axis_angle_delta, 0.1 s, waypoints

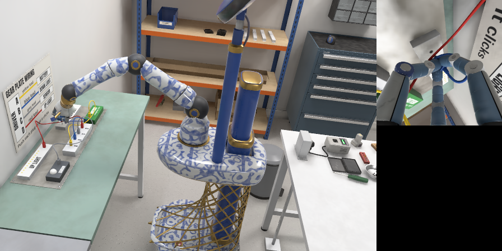R 737 -39 914, 41 -38 -83, 58 -59 56, 2, tips 0 -5 143, 11 2 145, -10 2 145. Base. Camera 44 1389 1895, 3 -84 -55, -99 -9 9

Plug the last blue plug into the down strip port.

position: -0.1 0.0 0.0; rotation: -0.18 -0.14 0.97 6.9; gripper: 1.3; thumb: 0.0 1.3 -0.8; index: -2.6 -1.1 -1.8; middle: 2.6 -1.2 -1.9
base: 0.0 0.0 0.0
